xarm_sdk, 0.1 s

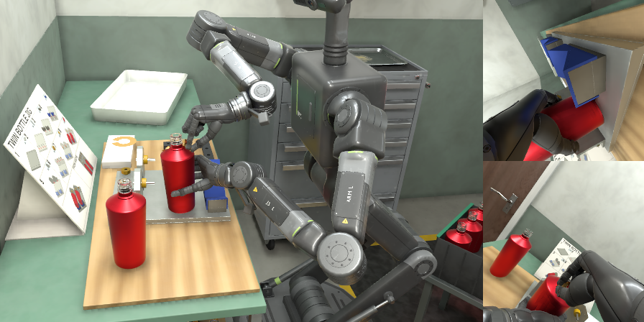R 424 92 226, 54 3 -84, 84 6 54, 0, tips 14 34 124, 17 47 124, 6 44 69, -10 41 61, -21 40 55. L 454 73 100, 93 -12 -34, 14 99 4, 69, tips 17 -4 125, 22 -90 128, 5 -87 126, -13 -90 121, -27 -103 103. Base. Camera 554 1194 762, -21 -86 -46, -98 21 5
right.set_servo_cartesian([423.6, 91.6, 226.1, 147.1, 0.4, 93.6])
right.set_gripper_position(0)
right.move_thumb(14.3, 34.3, 124.3)
right.move_index(17.3, 46.9, 124.1)
right.move_middle(6.4, 43.6, 68.5)
right.move_ring(-9.5, 40.9, 61.0)
right.move_little(-21.4, 40.2, 55.3)
left.set_servo_cartesian([454.4, 72.9, 100.1, 172.5, 70.1, 164.8])
left.set_gripper_position(614)
left.move_thumb(16.5, -4.0, 125.4)
left.move_index(21.7, -90.2, 127.7)
left.move_middle(5.0, -86.5, 126.1)
left.move_ring(-12.6, -89.7, 121.4)
left.move_little(-27.2, -102.5, 103.2)
base.move(0.0, 0.0, 0.0)

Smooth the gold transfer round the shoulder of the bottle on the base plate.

right.set_servo_cartesian([423.5, 91.5, 226.3, 147.1, 0.4, 93.5])
right.move_thumb(15.0, 38.7, 122.7)
right.move_index(17.3, 44.2, 123.3)
right.move_middle(6.4, 43.6, 68.4)
right.move_ring(-9.6, 41.0, 61.6)
right.move_little(-21.2, 40.2, 55.3)
left.set_servo_cartesian([454.0, 72.8, 101.3, 172.6, 70.0, 164.8])
left.set_gripper_position(483)
left.move_thumb(15.0, -53.1, 116.4)
left.move_index(20.8, -67.5, 127.8)
left.move_middle(4.9, -64.8, 120.3)
left.move_ring(-12.6, -89.5, 121.4)
left.move_little(-27.8, -101.2, 104.3)
